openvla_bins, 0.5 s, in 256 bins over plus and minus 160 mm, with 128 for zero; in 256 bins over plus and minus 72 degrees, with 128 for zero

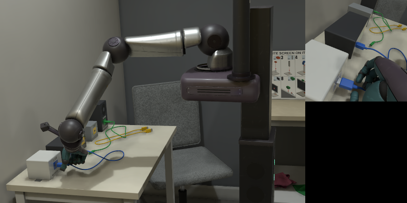R -316 245 1474, -31 89 32, 24 -26 94, 9, tips 17 30 107, 18 63 108, 6 44 74, -10 40 66, -22 39 60. Base. Camera 615, -5 -97 -25

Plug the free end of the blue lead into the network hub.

128 128 128 128 128 128 0 128 130 128 129 123 128 128 128 128 128 128 128 128 128 128 128 128 128
